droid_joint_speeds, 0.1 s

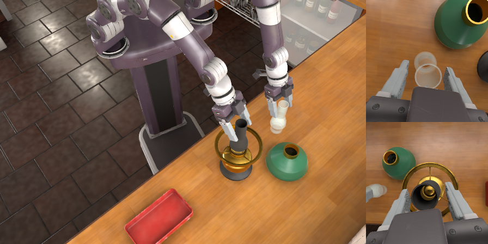R joints -25 40 10 80 -1 21 1, 592 63 1156, 44 21 -87, 43 -90 0, 66. L joints 13 41 14 103 0 3 0, 517 293 1034, 32 7 -94, 22 -98 0, 66. Torso joints 877. Base. Camera 1054 -275 2021, -54 18 -82, 41 91 -7

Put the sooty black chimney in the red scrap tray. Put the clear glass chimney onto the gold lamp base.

[-0.01, 0.18, 0.00, -0.15, -0.02, -0.04, 0.02, 0.30, 0.01, 0.19, 0.02, -0.16, 0.03, -0.05, -0.03, 0.30, -0.001, 0.000, 0.000, 0.00]
